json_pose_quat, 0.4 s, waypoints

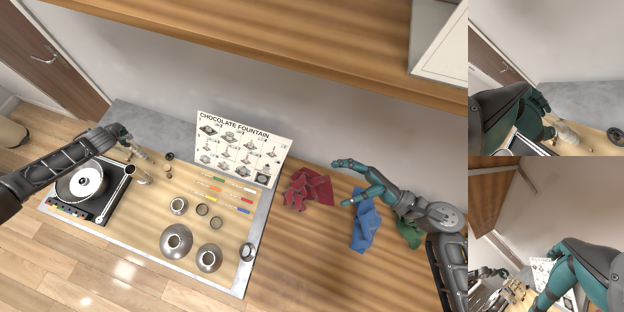R 357 -309 424, -1 94 -34, 100 1 1, 96, tips 15 -12 123, 21 106 124, 4 106 125, -13 107 122. L 591 455 229, 0 0 -100, -91 -42 0, 28, tips 15 -25 124, 24 -68 125, 7 -68 125, -10 -40 66. Base. Head 0 68. Camera 217 0 984, 37 0 -93, 0 -100 0
{"right": {"position": [0.357, -0.309, 0.424], "rotation": [0.405, -0.573, -0.586, -0.407], "gripper": 0.096, "thumb": [0.015, -0.012, 0.123], "index": [0.021, 0.106, 0.124], "middle": [0.004, 0.106, 0.125], "ring": [-0.013, 0.107, 0.122]}, "left": {"position": [0.591, 0.455, 0.229], "rotation": [0.000, -0.843, 0.537, 0.002], "gripper": 0.028, "thumb": [0.015, -0.025, 0.124], "index": [0.024, -0.068, 0.125], "middle": [0.007, -0.068, 0.125], "ring": [-0.010, -0.040, 0.066]}, "base": [0.000, 0.000, 0.000], "head": [-0.002, 1.190]}

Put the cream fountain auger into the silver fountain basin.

{"right": {"position": [0.357, -0.309, 0.425]}, "left": {"position": [0.590, 0.454, 0.187], "rotation": [-0.001, -0.843, 0.538, -0.003], "index": [0.024, -0.068, 0.126], "middle": [0.007, -0.069, 0.126], "ring": [-0.010, -0.040, 0.067]}, "head": [-0.005, 1.190]}
